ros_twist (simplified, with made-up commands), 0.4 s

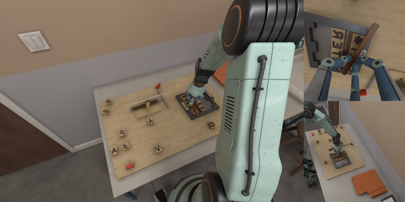R 400 -230 80, 3 -2 -100, 28 96 -1, 8, tips 0 -16 146, 8 7 143, -7 7 144. Base. Camera 41 180 711, 56 -25 -79, -40 -92 0

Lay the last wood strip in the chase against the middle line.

twist: {linear: {x: 0.064, y: -0.192, z: -0.025}, angular: {x: -0.03, y: -0.02, z: 0.55}}
gripper: {position: 0.000}
thumb: {thumb_x: 0.000, thumb_y: 0.000, thumb_z: 0.000}
index: {index_x: 0.000, index_y: 0.000, index_z: 0.000}
middle: {middle_x: 0.000, middle_y: 0.000, middle_z: 0.000}
cmd_vel: {linear: {x: 0.000, y: 0.000}, angular: {z: 0.000}}
